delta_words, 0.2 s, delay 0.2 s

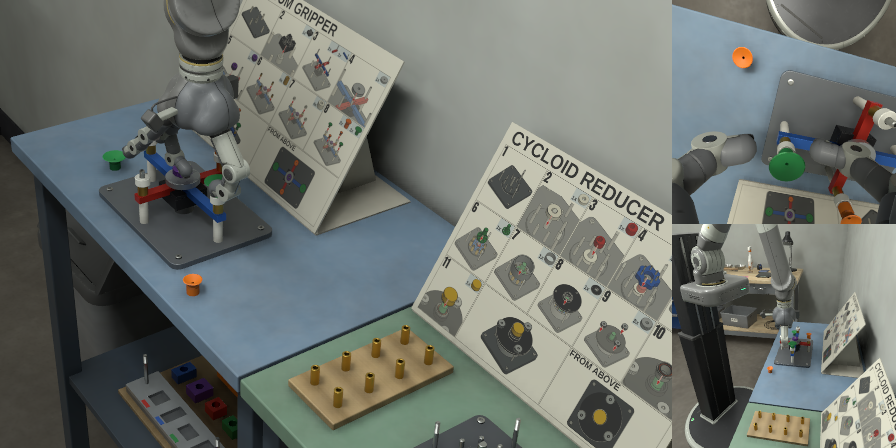R -154 831 1355, -2 100 2, -73 -3 68, 46, tips 0 -36 159, 30 123 159, 0 33 160, -30 125 157. Camera 962, 3 55 83, 100 -5 0

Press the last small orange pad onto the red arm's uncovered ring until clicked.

R left 5 down 48 near 74 tipaway 1 ccw 14 tipleft 1 open 1t500500500i500502498m500500500r500500500
